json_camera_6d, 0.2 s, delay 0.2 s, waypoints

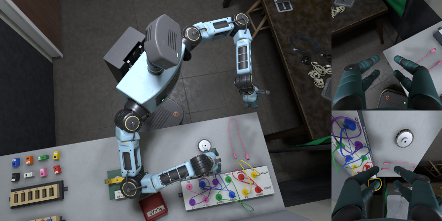R 237 242 965, 46 14 88, -18 -95 24, 29, tips 19 -23 131, 19 23 131, -19 23 131, -19 -24 131. L 477 -47 1072, 53 39 75, -33 91 -24, 29, tips 19 23 131, 19 -23 131, -19 -23 131, -19 23 131. Base. Camera 1209, 0 -25 -97
{"right": {"position": [0.237, 0.242, 0.965], "rotation": [-0.869, 0.273, 0.413, -0.183, -0.952, 0.244], "gripper": 0.029, "thumb": [0.019, -0.023, 0.131], "index": [0.019, 0.023, 0.131], "middle": [-0.019, 0.023, 0.131], "ring": [-0.019, -0.024, 0.131]}, "left": {"position": [0.477, -0.047, 1.072], "rotation": [0.778, 0.120, -0.616, -0.330, 0.913, -0.239], "gripper": 0.029, "thumb": [0.019, 0.023, 0.131], "index": [0.019, -0.023, 0.131], "middle": [-0.019, -0.023, 0.131], "ring": [-0.019, 0.023, 0.131]}, "base": [0.000, 0.000, 0.000]}

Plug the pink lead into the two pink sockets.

{"right": {"position": [0.237, 0.242, 0.965], "rotation": [-0.869, 0.271, 0.414, -0.183, -0.953, 0.241], "gripper": 0.030, "thumb": [0.019, -0.023, 0.131], "index": [0.019, 0.023, 0.131], "middle": [-0.019, 0.024, 0.131], "ring": [-0.019, -0.024, 0.131]}, "left": {"position": [0.477, -0.036, 1.074], "rotation": [0.782, 0.115, -0.613, -0.324, 0.915, -0.242], "gripper": 0.030, "thumb": [0.019, 0.023, 0.131], "index": [0.019, -0.023, 0.131], "middle": [-0.019, -0.023, 0.131], "ring": [-0.019, 0.023, 0.131]}, "base": [0.000, 0.000, 0.000]}
